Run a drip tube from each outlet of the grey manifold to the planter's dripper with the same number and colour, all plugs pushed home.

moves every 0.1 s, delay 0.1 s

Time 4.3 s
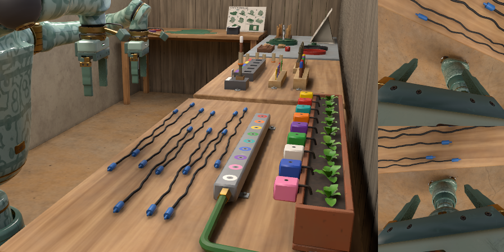C517 R439565540499600500487500401110e418509470 L458577631500600500486500401110e414539687

hold
R499498500 L499498500
R499493500e497493501 L499493500e498492500
R499487500e495486501 L499487500e497484500
R498482500500500499500e493480502 L499481500500500499500e496478499
R498478500e493477502 L498478500e496476499
R499473500e492473503 L499473500e496472498
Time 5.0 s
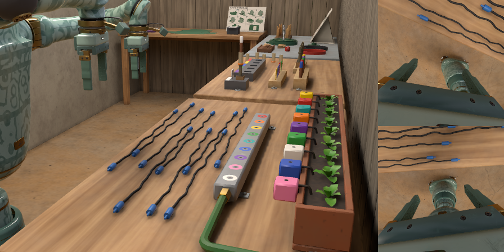C517 R439559540500600500488500401110e415501471 L458570631500600500487500401110e413531686

R499471500e491472503 L499472500e497471498
R499478500e493477502 L499477500e497476498
R500480499e494479502 L499480500e497478498
R500480500e495479502 L500480500e497478498
R499477500e494477503 L500477500e497476498
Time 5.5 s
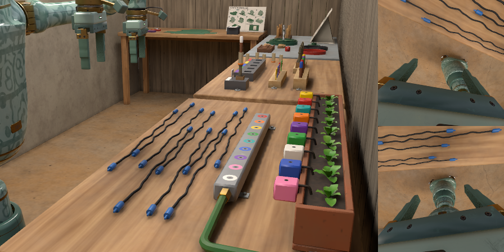C517 R439546540500600500488500401110e411488472 L458558632500600500487500401110e411518685

R499478500e495478502 L499478500e498477498
R500478500e495478502 L500478499e497476498
R500479500e495477502 L500479499e497476498
R500476500e494475503 L500476500e497474498
R499480500e496479502 L499479501e497478499
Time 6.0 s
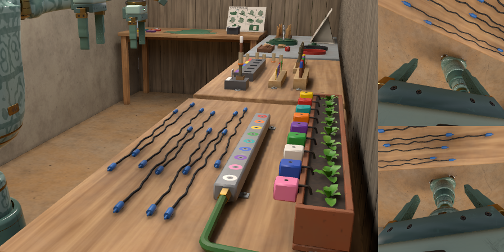C517 R439535540500600500488500401110e409476473 L458546631500600500487500401110e410505684

R500480500e496479502 L499479500e498478499
R500479499e496479502 L500480500e498477498
R500479499e496479502 L500479500e498477498
R500480500e497480502 L499480500e499479498
R500480500e497479502 L499480499e499478498
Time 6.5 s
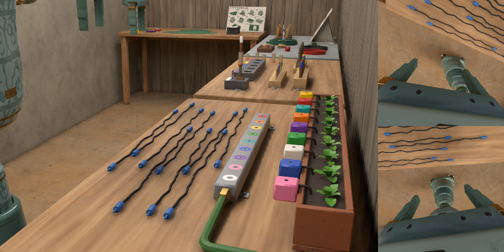C517 R439524540500600500488500401110e407465474 L458535632500600500487500401110e409493684

R500479500e497478502 L500479500e499476498
R500481500e498479502 L500481500e499477499
R499485500e499481501 L500485500500500501500e499479499
R500490500e499487501 L500490500e499485499
Le499493500
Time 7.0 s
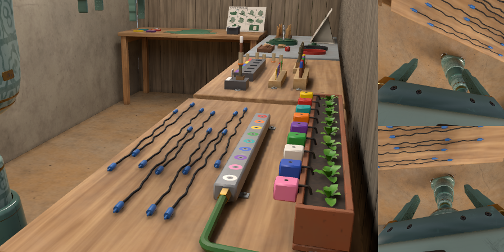C517 R439515540500600500487500401110e406455475 L458526631500600500486500401110e408482683

R500500499500500501500
hold
R499498500
hold
hold
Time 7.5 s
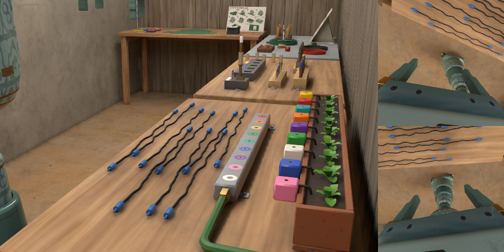C517 R439514540499600500487500401110e406455475 L458526631499600500486500401110e408482683

B501500499
B504499498
B507498497
B510496497
B513496495
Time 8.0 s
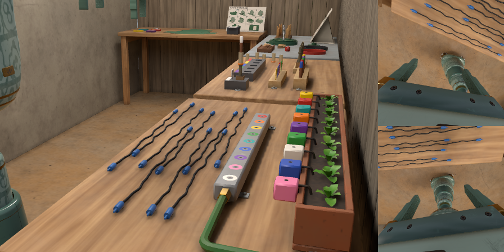C517 R441514539499600500487500401110e407455474 L460526630500600500486500401110e411482681

B516495494
B519494492
B521493492
B523493491
B524492490
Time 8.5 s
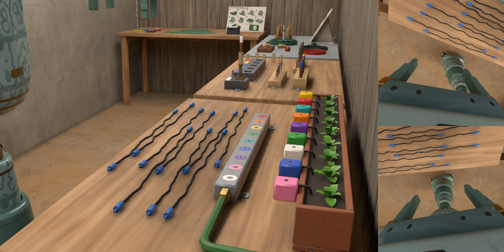C517 R449514532499600500484500401110e414455467 L471526623500600500483500401110e424482675

B526491489
B527491489
B528491489
B529491489
B529491489
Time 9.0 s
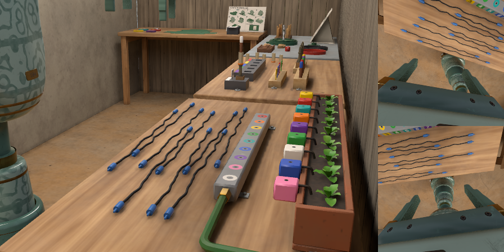C517 R461514521499600500480500402110e424455458 L487526611499600500479500402110e442482664

B529491488
B529491488
B528491489
B526491490
B525492490
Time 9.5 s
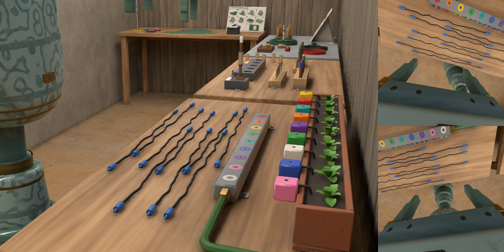C517 R472514510499600500477500403110e432455449 L501526599499600500476500403110e457482655

B524493491
B522493491
B519493492
B516495493
B514496495
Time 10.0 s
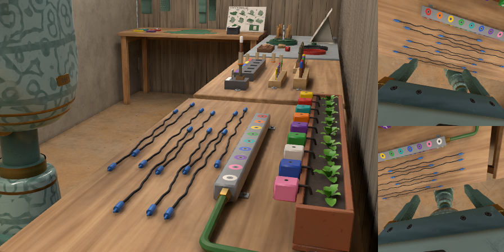C517 R482514499499600500473500404110e440455440 L515526587499600500472500404110e473482644

B511497496
B508497497
B505498498
hold
hold
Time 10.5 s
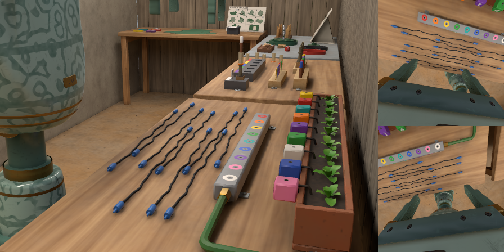C517 R486514495499600500472500404110e442455437 L519526583499600500471500404110e477482641

hold
hold
hold
hold
hold
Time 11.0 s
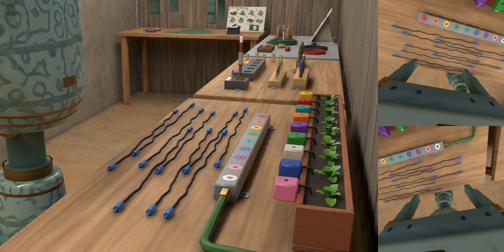C517 R486514495499600500472500404110e442455437 L519526583500600500471500404110e477482641

hold
R501504496504503500500 L499502500501501500500
R504510490508507501500 L499505500501503501500
R506517483512511502500 L499509499502505501500
R506521480515514502500 L498511498503507502500
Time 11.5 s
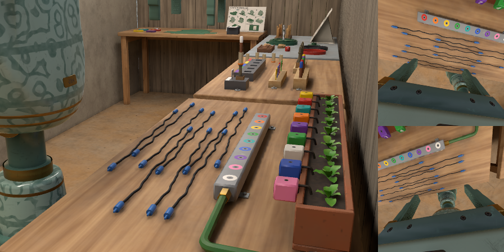C517 R487518492498599510463509407110e441460431 L519528583499600502467501405110e478483641

R505524479517515502500 L498512499504507502500
R504524479517516502492 L498512500503507502492
R503524480516516503500 L497512501503507501500
R502525482516516503490 L497512500503507501493
R501524484516517502500 L498511500503507502500
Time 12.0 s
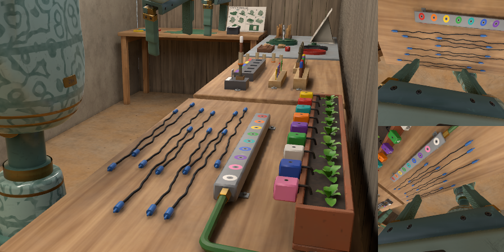C517 R490531481501592540438532428094e431478415 L518534583496600508455506411095e480485639

R499525484516517502493 L498511500503507502492
R498525485516517502500 L498511500504507502500
R497525487516517503492 L498511501504507502493
R497524489515517503500 L499510501503507502500
R497524490515517502492 L499510500503507501492
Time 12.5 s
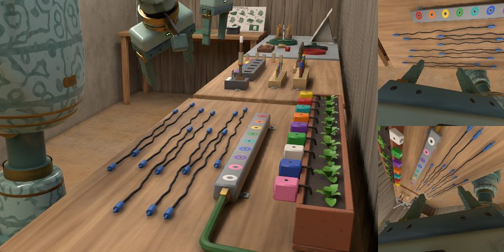C517 R489544474513577562419544462079e418494406 L517540583494599515444509418080e482487636

R497523491515518502500 L498510500503507501500
R497522492514518502493 L498510500503507502492
R497520494514518502500 L498510501503507502500
R497519495514519502492 L499510501503507502493
R499517496513519501500 L498510500503507502500
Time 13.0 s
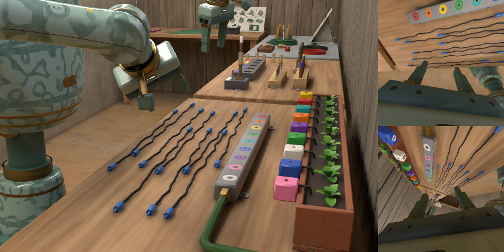C517 R488555470533560573411545504056e405505402 L516546583493597521433511426057e483490634

R500516497512519501493 L498510500503507501492
R501514497512520501500 L499509500503507501500
R502512497512520502492 L499509501503507502493
R504510497511520502500 L498510500504507502500
R505509497510521502493 L499510500504507502492
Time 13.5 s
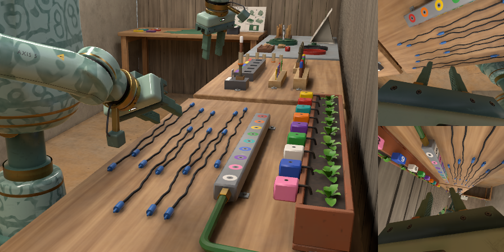C517 R489562468557546568418537544041e396512402 L516551583493596528424513436042e485492631

R506508496510521503500 L499510500503507501500
R506507496510521503492 L499510501503507501493
R507505497510521503500e514486498 L498510501503507502500
R507504496509521504492e517485499 L499510500503507502492
R507505493508522505500e516490501 L499511500503507502500
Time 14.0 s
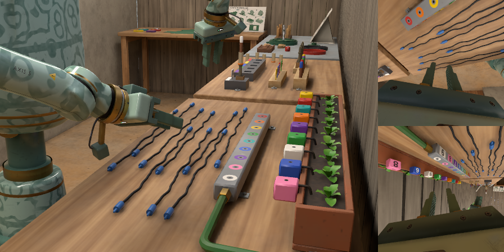C517 R493566467577540550440521577018e399508401 L515557583494594534416514448019e486496629

R506505493508521506500e512496502 L498511500503507502500
R505504494508521506500e511500503 L498511500503507501500
R505504495508521506500e511503504 L498511500503507501500
R504503495508521507500 L499511500503507502500
R502504495508520508500 L499511500503507502500
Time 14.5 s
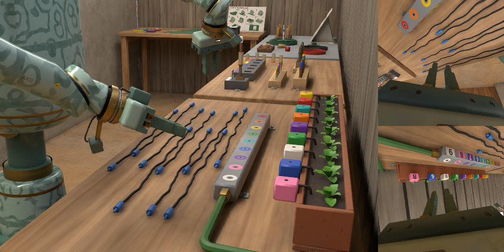C517 R495569463587544524472502596018e405508403 L515563583496592540409514460019e487499626

R501504495507520508500 L499512500503507501500
R500503496507521508500 L499512500503507501500
R499502497507521508500 L498512500504507502500
R498502497507521509500 L498512500504507502500
R498502497506521509500 L499513500503507502500
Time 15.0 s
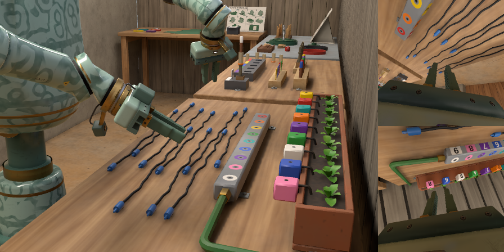C517 R495570461583556499510487599018e411512407 L514569583499589546405513473019e488503623

R497502496505522508500 L499513499503507501500
R497502497504522508500e519509513 L499513499503507501500
R497501497503522507500 L499513500503507502500
R498501496502522506500 L499514500503507502500
R499502496501522506500 L498513500503507502500
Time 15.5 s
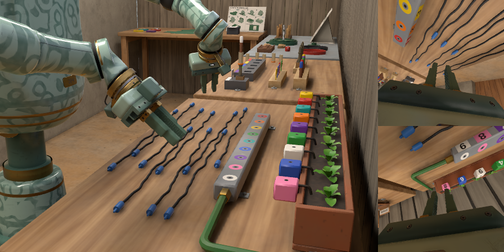C517 R494572459569567473549484586018e420517413 L514577583502586551402511486019e488508620

R500504497500523506500 L498513500503507502500
R500506497500523505500 L499513500503507501500e497514496
R500508498500523504500 L499514500503507501500e497514495
R499511499500523503500 L499513500503507502500
R498514501500523503500e516515526 L499513500503508502500
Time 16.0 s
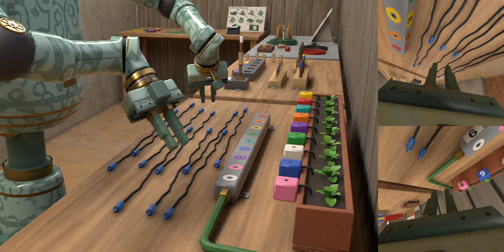C517 R494576458546573450580489558018e429526425 L514584583507583555400508499019e487514617

R496517503501523503500e515514527 L499514500503508502500
R494519504501523503500 L499513499503507501500
R492521506501524503500 L499513500503507501500
R490521508501523503500 L499512500503507502500
R488521510501523503500 L499513499503507502500
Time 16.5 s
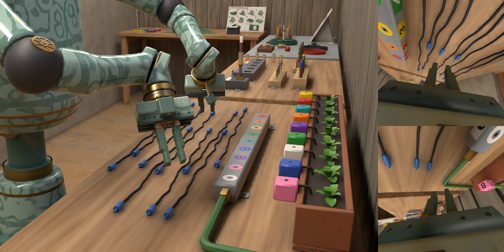C517 R491586461517576438598495520018e435534440 L513591582512580559401505513019e485519614

R486521512501523502500e510507525 L499512499503507501500
R485521513501523502500e514498522 L499512500503507501500
R485518513500521502500e515493519 L499511500503507502500
R487515512500518502500e513493517 L499509500503505502500
R489511510500513501500e508496513 L499507500502504501500
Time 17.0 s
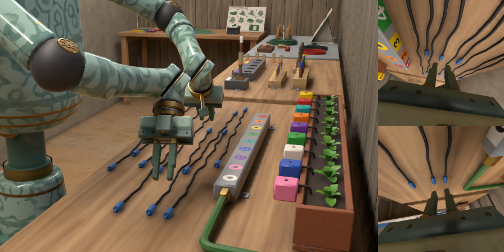C517 R484597467488577437598499481018e442533451 L513597582516577562403501525019e484524611

R492507507500509501500 L499504499501503500500
R495503504500505500500
hold
hold
hold
hold
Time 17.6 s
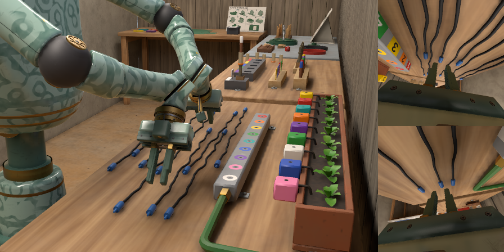C517 R481599469483577438596500472018e443533454 L513598582518577562404500527019e484524611

R498504492 L502504508
R497509485500499501500 L504508517
R496516482 L505515522
R496520484500499500500 L505519521
R497519488500499500500 L504518514
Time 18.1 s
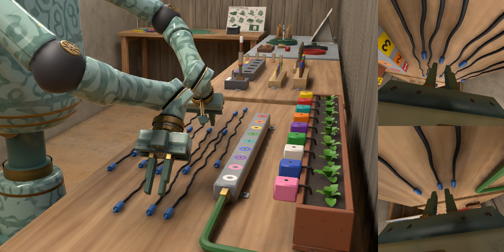C517 R480605463482576438596500473018e440536451 L515604590518577562404500527019e482526614

R498515494 L502515507500500500500
R499509499 L500510502
R499506500 L499507500
R500503500 L499503500
hold
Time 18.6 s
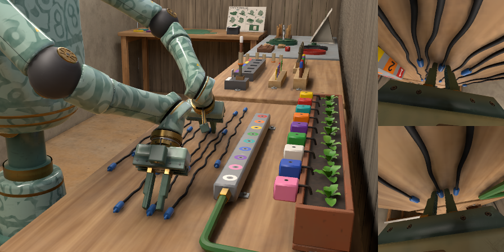C517 R480609461483576438597500474018e438538452 L516609591518577562404500527019e480529613

L500500500
R499502500501500500481 L500500500500500500481
hold
hold
R499502500
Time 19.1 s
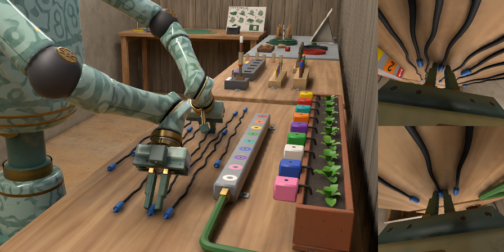C517 R480609461483576438597500474012e438538452 L516609591518577562404500527019e480529614

hold
hold
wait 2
R499494500502501498500 L501490499498498500500
R500485500504503496500 L502478497495497499500
R502476500507506492500 L505464490490495497500
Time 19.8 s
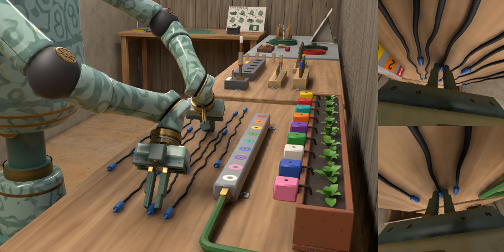C517 R480607461484579440596498472012e438537449 L516605591517579559403502525012e481526616

R502471501510509489500 L507456484486492496500
R504469502511510488500 L509455478484491495500
R506469503511510488500 L511458473484491495500
R508470504511509488500 L513462469484491496500
R509471505511509487500 L514464466483491496500
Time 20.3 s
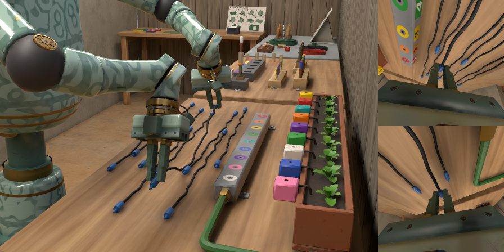C517 R483591463494591458588485456012e435530435 L521584579516591539401514508012e484515622

R511472505511510487500 L515467463483491495500
R512473506512510487500 L515470462484491495500
R514474507512510487500 L516473460484491495500
R516475508511509487500 L517475459484491495500
R518477509511509487500 L517477458483491495500
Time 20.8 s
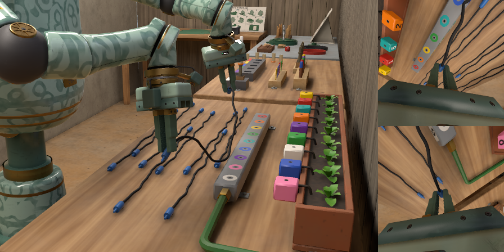C517 R490577466511597477574477437012e432525427 L529568558519597514403521486012e488511617

R519478510511509487500e495502496 L517478458483491495500
R520481510511509487500 L517481458483491494500
R521483511512509487500 L517482456483491494500
R523486512512509487500 L518485455484491494500
R524489513511509487500 L518487455484491495500
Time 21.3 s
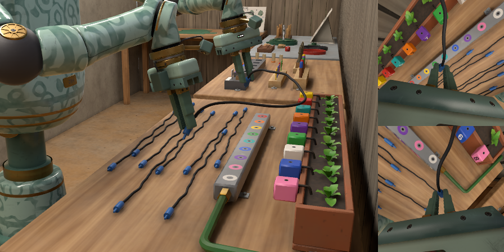C517 R501567471531595494556477421012e430527427 L538558535528595488409522464012e491511607

R526495514511509487500 L518490455483491495500
R526500514511509486500 L518492455483491494500
R524507513511509486500 L518496454484491494500
R522513512511510486500 L518500454484491494500
R519519510511509486500 L518505454483491494500
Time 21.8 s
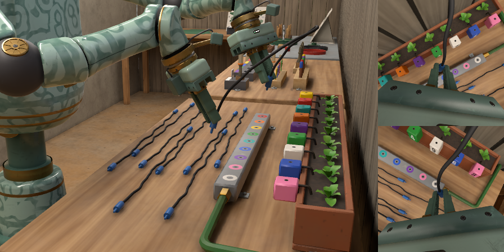C517 R514569478552585505536483408012e429534431 L548555511539586467419515444012e491515593

R515524509511509486500 L518510455483491494500
R510527507512509486500 L516519458484491494500
R507529505511509487500 L514526462484491494500
R504528503510508489500 L510532472486492495500
R502525503508507490500 L506533483488493496500
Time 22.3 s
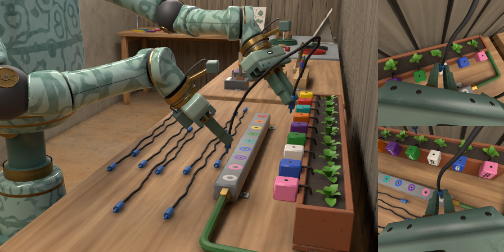C517 R520582481571570510518497402012e420545436 L556564490552570451430503429012e486523577

R500521502505504493500 L502528493492495497500
R499517501502502496500 L500522498496498498500
R499509500 L499513500
R499503500
hold
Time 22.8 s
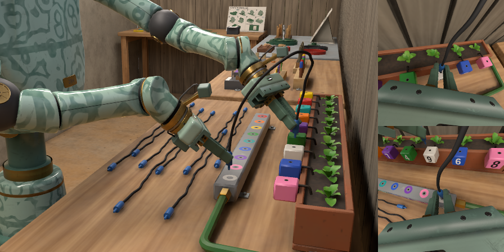C517 R520589481576564510513500401012e416549439 L557574488556565448433499426012e483528574

R499500501
hold
hold
R501500501 L499501496
R502502502 L498502493
R502506502 L498505495
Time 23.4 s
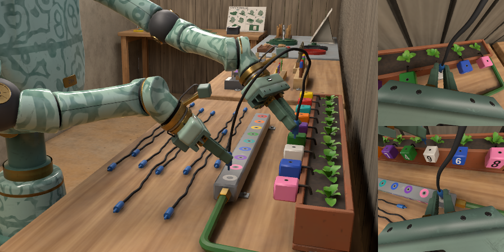C517 R521589482576564510513500401012e416549440 L556574487556565448433499426012e483528573

R500509501 L499508499
R499509500 L499508500
R499507500 L499507500
R500506500 L499506500
R500506500 L500506500
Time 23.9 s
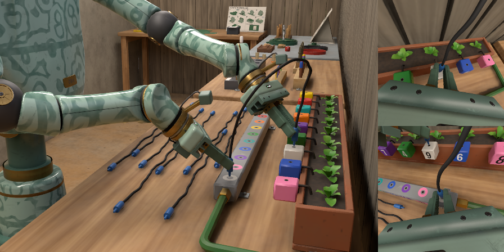C517 R521594482576564510513500401012e416550441 L556578486556565448433499426012e481528571

R500506500 L500506500
R499506500 L500506501
R499506500 L500506500
hold
hold
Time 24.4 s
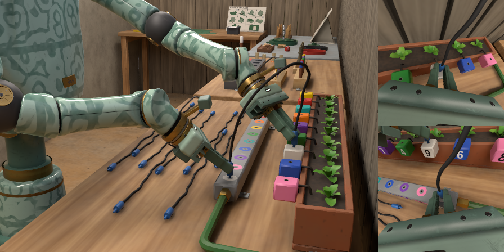C517 R521595482577563510513500401012e416551442 L556579486556564448433499426012e481529570

hold
R499506500 L500507501
R499509500 L500510501
R499511500 L500513501
R499513499 L500515501
R499516499 L500518501
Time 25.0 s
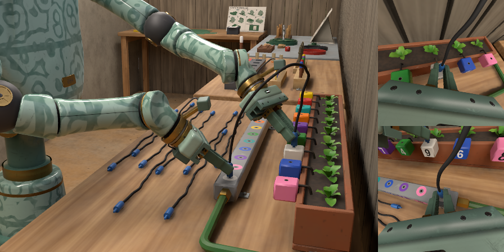C517 R521596482578562510513499401012e415551442 L556580486557563447433500426012e480529570

R499518499 L500520501
R499518499 L500519502
R499519499 L500522502
R499520499
R499519499 L500521502
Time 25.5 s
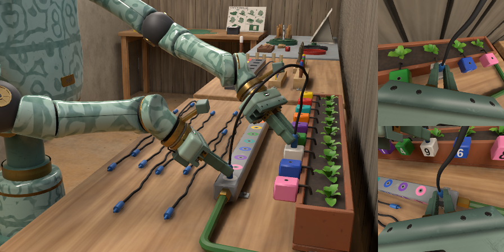C517 R521597482579561510513499401012e415551443 L556581486558561446433499426012e480529568

R499513499 L500515502
R499507499 L500508501
R499502500500500505500 L500502501
R499498500 L500498501
R499497500 L500497501
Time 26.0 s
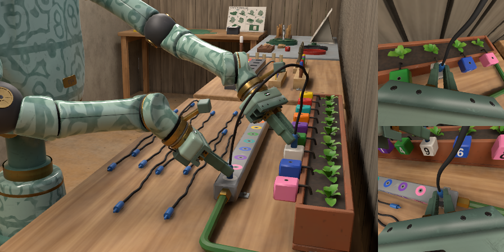C517 R521597482576564510513500401012e416551442 L556581486556564448432499426012e481530570

hold
L499497501500499499500
hold
hold
hold
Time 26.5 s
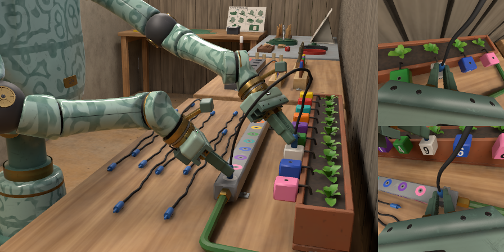C517 R521597482576565510513500401012e416551442 L556581486556565448433499426012e480530570

hold
hold
R499497500500500499516 L499497501500500500516
L499498501
R497499500
L498501501
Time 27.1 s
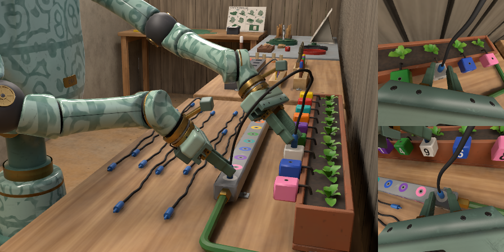C517 R521596482576564510513500401028e416551442 L556580486556565448433499426028e481529570

R498500500 L498500501e502499504
R496498500 L497499503
R488496499 L491495508
R480493498e486500488 L484491515
R471488497499499501500 L475485523
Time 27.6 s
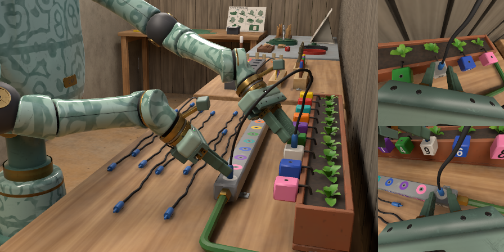C517 R519596481576564510513500401028e414551441 L554580488556565449433499426028e481530574

R465486496498498502500 L468481530500500499500
R466486495496497505500 L464479533
R470489496493495508500 L463479533
R474492497491493510500 L464480533502501501500
R476494498491492511500 L465482532504502501500e496495538
